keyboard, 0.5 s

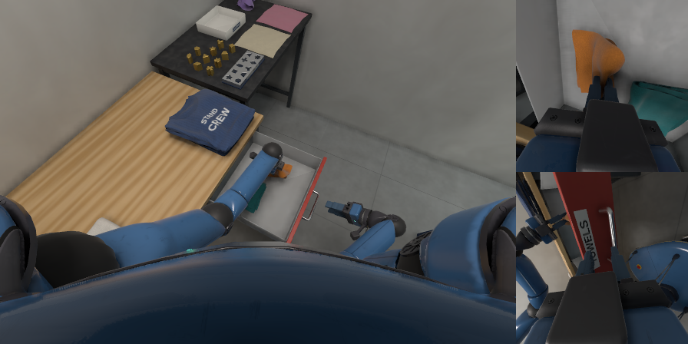R 304 812 249, -70 55 46, 49 83 -26, 34. L 77 837 446, 11 97 21, -44 24 -87, 10. Base. Head 0 63. Camera 1572, 0 89 46, 100 0 0

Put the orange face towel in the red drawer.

L> a8 f35 s18 i1 x9
